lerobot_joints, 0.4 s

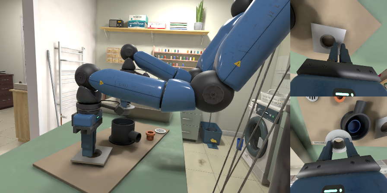R joints -17 23 90 0 -112 17, 546 -74 1008, 1 1 -100, 0 100 1, 43. L joints -2 21 77 0 -98 10, 562 197 916, -1 0 -100, -14 99 0, 12. Torso joints 795. Base. Camera 311 608 1180, 21 -96 -18, -97 -22 7
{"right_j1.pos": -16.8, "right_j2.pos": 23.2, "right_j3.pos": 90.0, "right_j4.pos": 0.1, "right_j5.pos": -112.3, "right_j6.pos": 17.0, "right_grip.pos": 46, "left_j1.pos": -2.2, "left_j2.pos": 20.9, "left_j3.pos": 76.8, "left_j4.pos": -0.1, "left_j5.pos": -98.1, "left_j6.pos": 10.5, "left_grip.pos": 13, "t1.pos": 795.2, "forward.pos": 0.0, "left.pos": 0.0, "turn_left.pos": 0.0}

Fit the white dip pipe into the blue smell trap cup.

{"right_j1.pos": -24.6, "right_j2.pos": 24.3, "right_j3.pos": 86.9, "right_j4.pos": 0.0, "right_j5.pos": -110.8, "right_j6.pos": 24.7, "right_grip.pos": 35, "left_j1.pos": -2.2, "left_j2.pos": 21.0, "left_j3.pos": 76.7, "left_j4.pos": -0.1, "left_j5.pos": -98.0, "left_j6.pos": 10.5, "left_grip.pos": 13, "t1.pos": 795.1, "forward.pos": 0.0, "left.pos": 0.0, "turn_left.pos": 0.0}
